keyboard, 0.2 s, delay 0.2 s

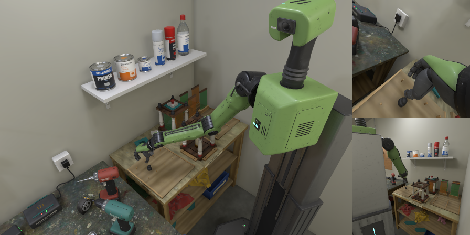R -249 952 905, -10 100 0, -90 -9 43, 40, tips 14 19 124, 24 74 126, 6 75 126, -10 41 66. Base. Camera 1067, -3 58 81, 100 5 0

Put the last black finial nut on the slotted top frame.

> d6 f8 w3 l1
